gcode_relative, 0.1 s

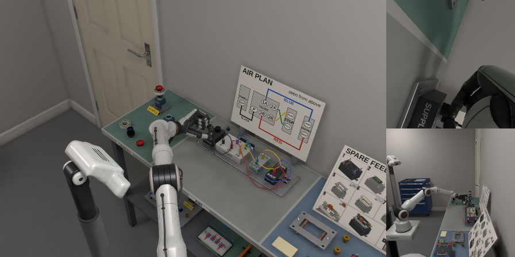R 770 446 67, 58 -73 -37, 78 63 -1, 0, tips 25 52 154, 26 78 157, 9 64 88, -15 61 79, -31 59 72. Base. Camera -298 -419 1307, 55 51 -66, 67 -74 -1

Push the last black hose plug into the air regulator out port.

M100 (thumb) 0.0 1.0 0.0
M100 (index) 0.0 -1.0 0.0
